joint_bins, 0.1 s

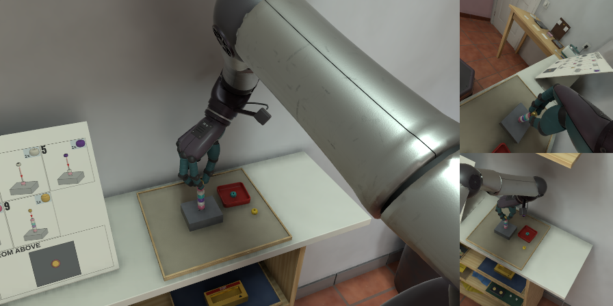R joints 3 74 -29 57 -117 -83 41, 617 -63 116, 0 0 -100, -11 99 0, 5, tips 15 36 124, 24 55 125, 7 58 125, -10 41 57, -22 41 52. Torso joints 810. Camera 70 244 630, 67 -47 -57, -56 -83 2

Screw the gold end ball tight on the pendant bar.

125 119 129 151 148 152 142 0 128 128 128 128 128 128 128 128 128 128 128 128 128 128 128 128
